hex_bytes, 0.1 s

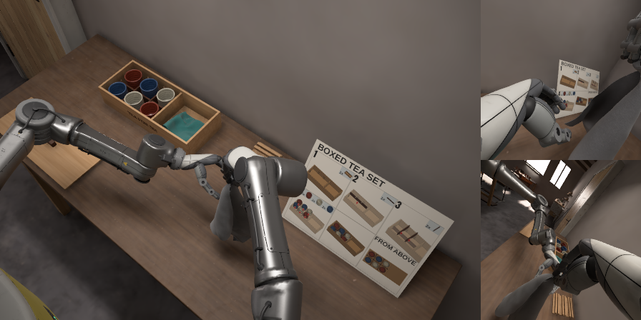R -35 938 579, -13 98 16, -62 -21 75, 0, tips 18 47 133, 26 58 136, 6 57 134, -11 53 131. L -67 1100 648, 53 53 -66, -80 4 -61, 40, tips 14 -23 134, 25 -78 135, 6 -79 135, -11 -79 131. Base. Camera 1300, -2 83 56, 100 2 0

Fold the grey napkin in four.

800800800800800800FE88008008008008008008008008008008008008137EA86180C8097FF9E8800800800800800800800800800800800800800800800
